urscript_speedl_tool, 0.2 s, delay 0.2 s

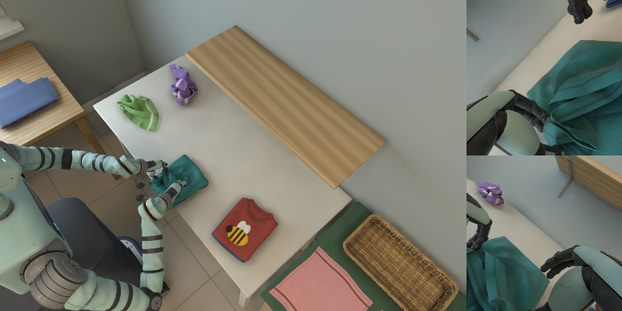R -220 1184 542, 2 94 34, 63 -28 72, 60, tips 13 3 104, 18 76 105, 3 76 105. L -309 1244 650, 8 100 2, -75 8 -65, 29, tips 13 -17 105, 17 -58 105, 3 -58 105. Base. Camera 1276, 0 86 51, 100 0 0

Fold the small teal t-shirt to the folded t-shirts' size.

speedl(in_tool([0.000, 0.000, 0.000, 0.00, 0.00, 0.00]), a=5) # right
rq_move(66) # right
set_thumb([0.000, 0.000, 0.000]) # right
set_index([0.000, 0.000, 0.000]) # right
set_middle([0.000, 0.000, 0.000]) # right
speedl(in_tool([0.000, 0.011, -0.017, 0.00, 0.00, 0.00]), a=5) # left
rq_move(209) # left
set_thumb([0.000, -0.012, 0.000]) # left
set_index([0.000, 0.020, 0.000]) # left
set_middle([0.000, 0.015, 0.000]) # left
set_base([0.000, 0.000, 0.00])
